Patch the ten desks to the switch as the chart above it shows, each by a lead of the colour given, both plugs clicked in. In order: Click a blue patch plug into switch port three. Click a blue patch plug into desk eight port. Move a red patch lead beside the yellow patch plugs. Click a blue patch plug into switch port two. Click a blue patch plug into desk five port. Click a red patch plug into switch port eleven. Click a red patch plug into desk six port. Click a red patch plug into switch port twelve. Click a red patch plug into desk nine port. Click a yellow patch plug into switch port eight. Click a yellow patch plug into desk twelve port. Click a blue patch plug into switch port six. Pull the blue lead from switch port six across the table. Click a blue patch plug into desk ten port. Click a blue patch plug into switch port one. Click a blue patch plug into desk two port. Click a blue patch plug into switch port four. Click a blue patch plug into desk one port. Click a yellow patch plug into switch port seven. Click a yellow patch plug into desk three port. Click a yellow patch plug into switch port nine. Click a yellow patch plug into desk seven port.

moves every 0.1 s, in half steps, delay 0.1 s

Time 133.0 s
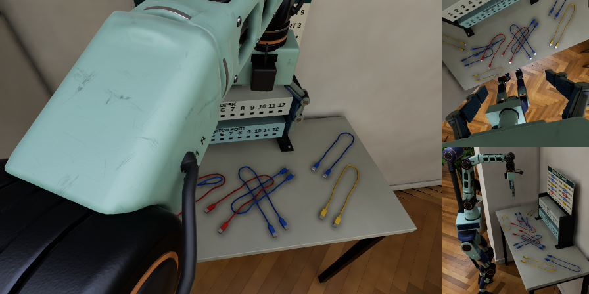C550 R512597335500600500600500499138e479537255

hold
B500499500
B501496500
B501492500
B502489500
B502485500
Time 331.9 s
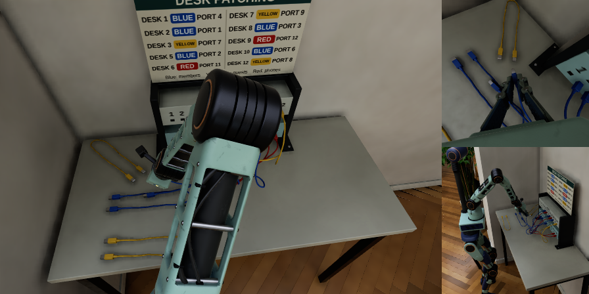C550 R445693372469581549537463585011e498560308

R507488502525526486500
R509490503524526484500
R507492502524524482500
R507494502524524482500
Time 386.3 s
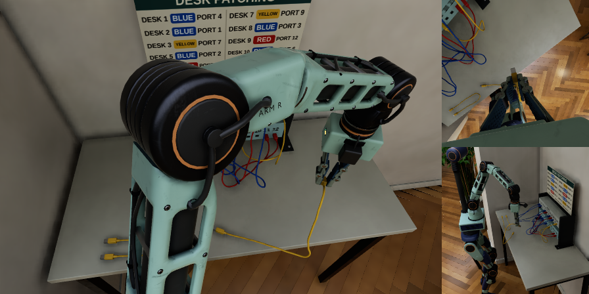C550 R563638336501600503597500476013e489546291

R464482580516470497500
R440492585516478497500
R429502582516484499500e472496496
R422510580516488499500
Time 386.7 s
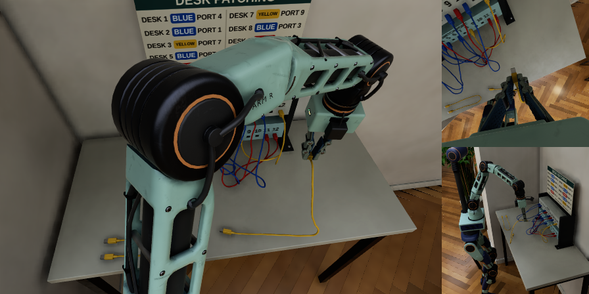C550 R552635356501599515600500498013e486546290

R421512577515490500500
R420512575515492502500
R420514575515492502500
R419514575515492502500
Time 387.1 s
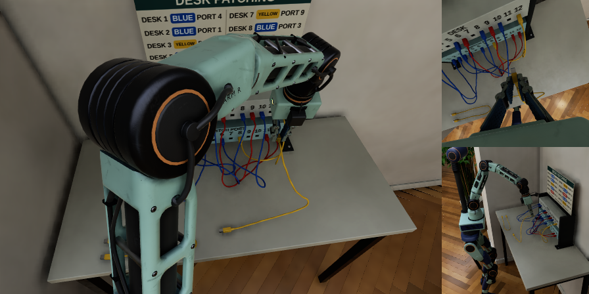C550 R536638371499597524600500504013e482545290

R420514575515490502500
R422520574515490502500
R424528574515492502500
R439550561513494502500
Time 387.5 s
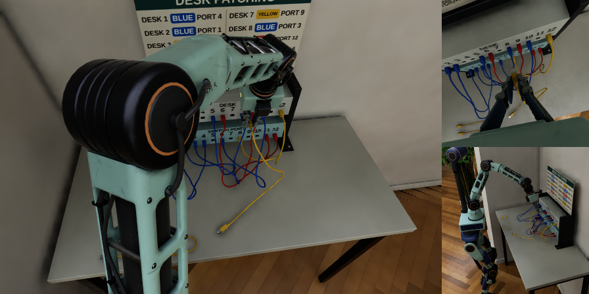C550 R517643389496593536599500512013e477547293

R462580541509496501500
R482600524e500528546
R495608512e506532548
R500606506e515534548
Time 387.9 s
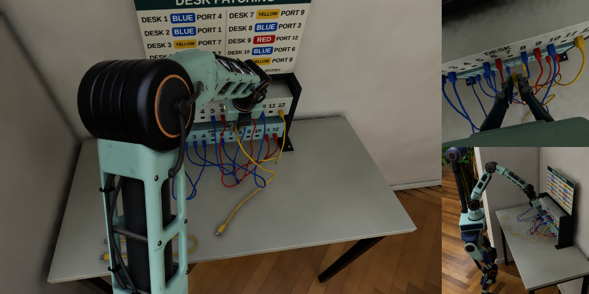C550 R511663396495592539599500513013e477553303

R502600508e518536545
R501584510502500499500e519534540
R500566508e514530531
R500542508
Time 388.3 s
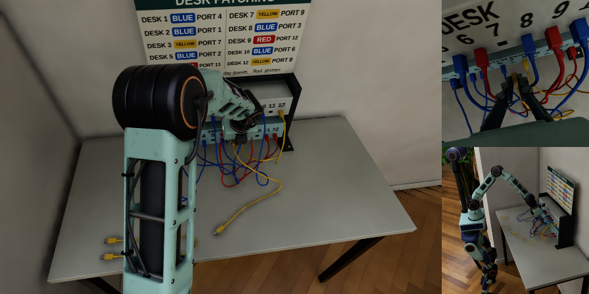C550 R511680398495592539599500514013e480559311

R499520511
R499506511
R500502508
R501502504
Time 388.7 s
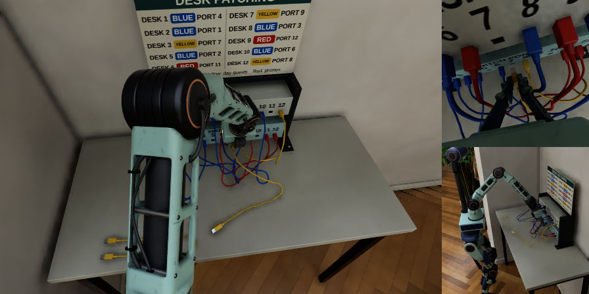C550 R510685400495592540599500513013e480563314

hold
R500500500
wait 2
R499502502
R500502506
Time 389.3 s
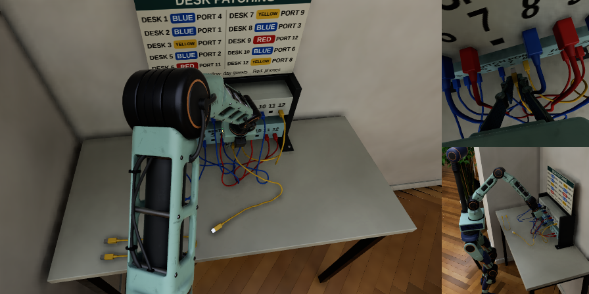C550 R510685400495592540599500513013e481563315

R500504508501500502500
R500504508
R500506508
R500506508
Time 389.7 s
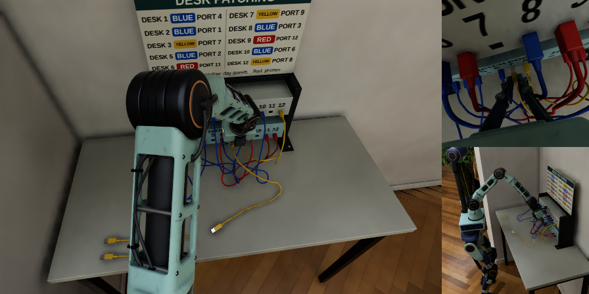C550 R510686402494592540599500513013e481565316

R500506508
R500502508
R499500509
R498500507
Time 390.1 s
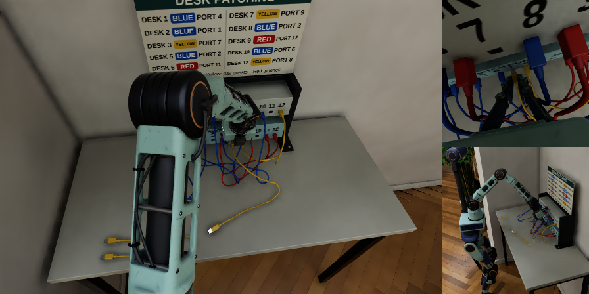C550 R510687404494592540599500513013e481566317

hold
R499498504
hold
hold
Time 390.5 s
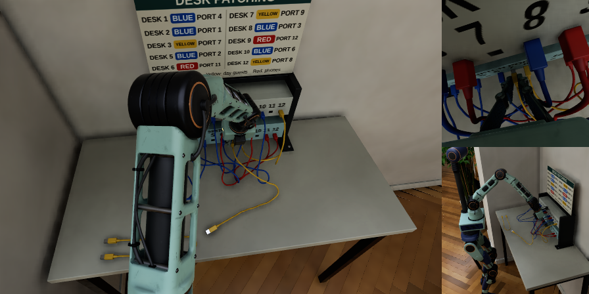C550 R510687404494592539599500513013e481566317

R499500509
R496502516
R496502520
R496502522
R496502526
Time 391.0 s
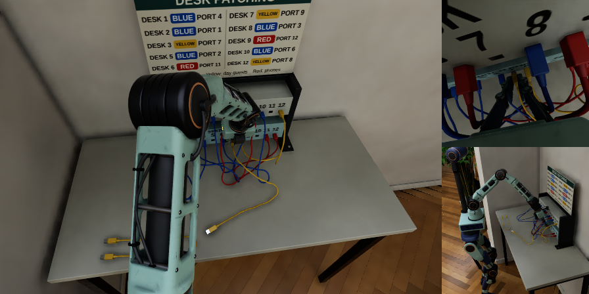C550 R510687405494592539599500513013e480568318

R495502531
R495502525
R494502523
R496502516
